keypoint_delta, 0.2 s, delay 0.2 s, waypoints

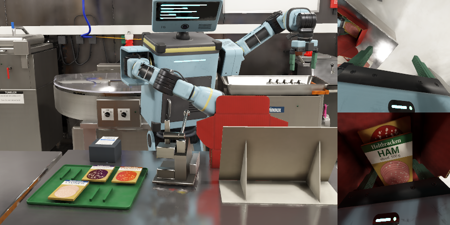R 306 618 1646, 18 98 -1, 6 0 100, 94. L 614 249 1816, 0 100 0, 93 0 38, 110. Base. Camera 1493, 0 24 97, 100 1 0

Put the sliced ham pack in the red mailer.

R500499499499501490501501512 L500500500 B500500500
